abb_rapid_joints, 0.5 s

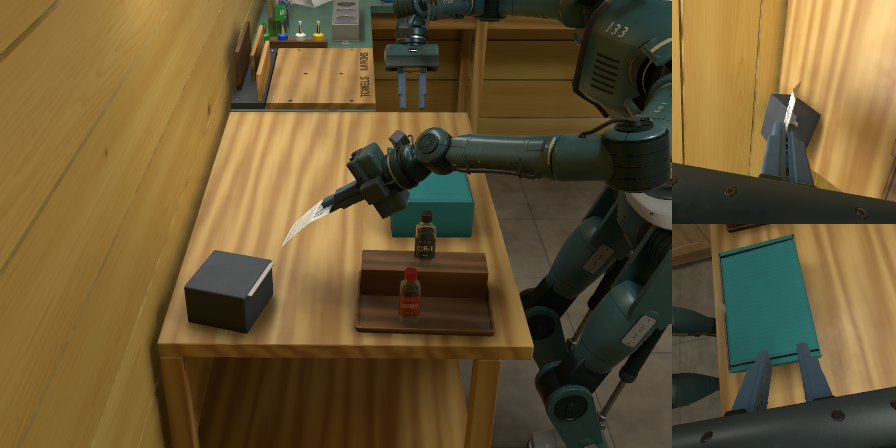R joints 73 52 -68 104 -76 74 -42, 458 -132 180, 0 57 -82, 100 0 0, 28. L joints 97 61 -110 99 -131 30 -37, 629 287 179, 81 -20 -56, -54 13 -83, 0. Torso joints 425. Base. Camera 628 1502 874, 0 -86 -52, -100 1 -1
T_ROB_R: MoveAbsJ [72.8,51.8,-67.5,103.8,-75.6,74.4,-41.7], vmax, fine, tool0;
T_ROB_R: g_MoveTo 28.0;
T_ROB_L: MoveAbsJ [97.2,60.6,-109.5,99.0,-131.3,29.5,-37.2], vmax, fine, tool0;
T_ROB_L: g_MoveTo 0.2;
Set_torso [425.2];
Set_base [0.0,0.0,0.0];

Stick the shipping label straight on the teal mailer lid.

T_ROB_R: MoveAbsJ [72.9,51.8,-67.5,103.8,-75.5,74.5,-41.6], vmax, fine, tool0;
T_ROB_L: MoveAbsJ [92.9,54.4,-102.3,119.2,-146.4,56.7,-12.7], vmax, fine, tool0;
T_ROB_L: g_MoveTo 0.4;
Set_torso [423.3];
Set_base [-0.1,0.0,0.0];
